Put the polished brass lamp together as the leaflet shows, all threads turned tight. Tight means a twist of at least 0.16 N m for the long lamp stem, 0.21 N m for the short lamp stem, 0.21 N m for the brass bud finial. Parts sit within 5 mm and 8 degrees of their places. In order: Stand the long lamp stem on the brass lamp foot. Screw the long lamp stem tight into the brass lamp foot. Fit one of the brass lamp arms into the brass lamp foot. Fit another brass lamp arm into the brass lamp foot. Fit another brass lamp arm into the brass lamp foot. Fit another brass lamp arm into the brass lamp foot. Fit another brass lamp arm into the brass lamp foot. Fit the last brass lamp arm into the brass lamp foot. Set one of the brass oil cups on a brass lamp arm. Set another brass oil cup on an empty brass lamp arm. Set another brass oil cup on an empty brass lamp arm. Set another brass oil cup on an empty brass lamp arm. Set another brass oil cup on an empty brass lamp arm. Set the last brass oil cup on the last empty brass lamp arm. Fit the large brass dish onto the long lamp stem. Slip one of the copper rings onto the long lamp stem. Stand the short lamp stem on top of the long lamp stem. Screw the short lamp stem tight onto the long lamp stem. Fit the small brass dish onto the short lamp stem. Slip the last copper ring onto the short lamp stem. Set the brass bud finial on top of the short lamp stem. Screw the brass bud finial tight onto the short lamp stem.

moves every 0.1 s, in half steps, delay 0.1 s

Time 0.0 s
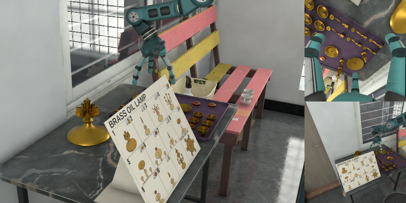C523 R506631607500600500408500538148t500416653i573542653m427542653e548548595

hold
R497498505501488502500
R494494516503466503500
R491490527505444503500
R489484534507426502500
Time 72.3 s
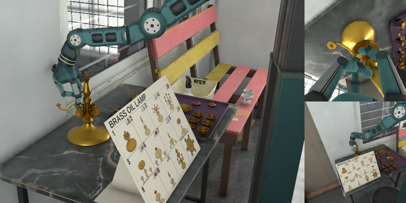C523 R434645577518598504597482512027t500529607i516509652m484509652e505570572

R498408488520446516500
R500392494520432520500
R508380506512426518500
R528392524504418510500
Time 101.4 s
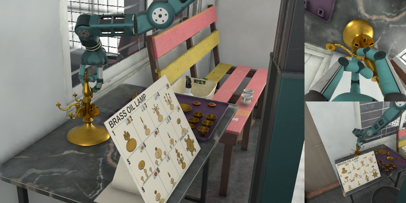C523 R451636588493599487460485410021t500530606i511506651m489507651e512563573

hold
R502500498
hold
hold
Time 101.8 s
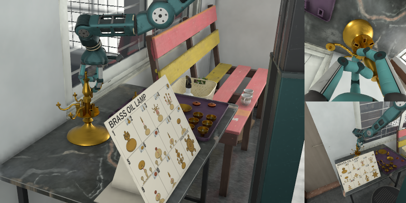C523 R451636588493599487460485410021t500530606i511506651m489507651e512563573

hold
hold
R500508500e496506500
R500520500e496518500
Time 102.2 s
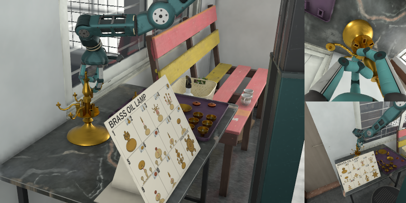C523 R451637588494599487460485410021t500530606i511506651m489507651e512563573

R500528500e498528500
R500522500e498524500
Re498512500
hold
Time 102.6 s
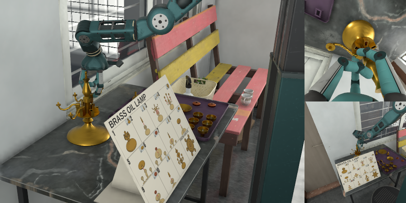C523 R451642588494599487460485410021t500530606i511506651m489507651e512567573

hold
hold
hold
R500502502502500498500
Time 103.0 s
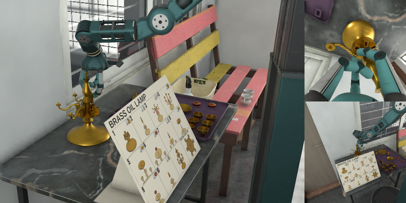C523 R451641588494599487460485410021t500529606i511506651m489507651e512568573

R498504502
R498506500
R500508500
R500508500t500499499
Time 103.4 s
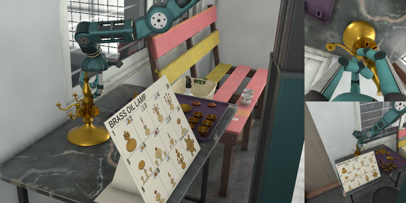C523 R451643588495599488460486409021t500530605i511506651m489507651e511566573

R500510500t500498496
Rt500497498
Rt500500501
R500500500t500501503
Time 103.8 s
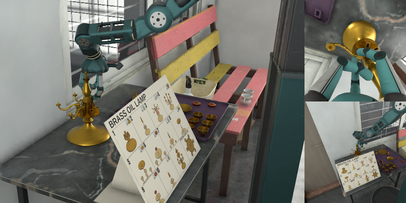C523 R451644589494599487460486409019t500527603i511506651m489507651e510566573

Rt500501500
hold
R500508500t500499495
R500516500t500500499
